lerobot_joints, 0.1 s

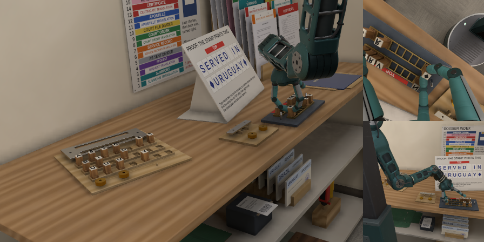R joints 42 8 86 -41 -64 -129, 325 -342 48, -8 -17 -98, -6 98 -17, 85, tips 0 -120 129, 14 8 150, -14 8 150. Torso joints 755. Base. Camera -237 947 519, 59 -74 -34, -80 -60 -8
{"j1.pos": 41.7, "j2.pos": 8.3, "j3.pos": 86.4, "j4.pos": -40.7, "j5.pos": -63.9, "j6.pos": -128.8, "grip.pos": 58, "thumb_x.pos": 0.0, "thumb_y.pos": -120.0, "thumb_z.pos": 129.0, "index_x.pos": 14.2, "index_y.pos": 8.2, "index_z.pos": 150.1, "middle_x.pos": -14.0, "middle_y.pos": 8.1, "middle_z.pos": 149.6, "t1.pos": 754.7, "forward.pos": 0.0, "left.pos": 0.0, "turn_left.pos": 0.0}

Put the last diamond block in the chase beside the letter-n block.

{"j1.pos": 41.5, "j2.pos": 8.3, "j3.pos": 86.1, "j4.pos": -40.9, "j5.pos": -63.8, "j6.pos": -128.4, "grip.pos": 47, "thumb_x.pos": 0.0, "thumb_y.pos": -120.5, "thumb_z.pos": 128.4, "index_x.pos": 8.3, "index_y.pos": 4.9, "index_z.pos": 146.9, "middle_x.pos": -8.4, "middle_y.pos": 4.9, "middle_z.pos": 146.6, "t1.pos": 754.6, "forward.pos": 0.1, "left.pos": 0.0, "turn_left.pos": 0.0}
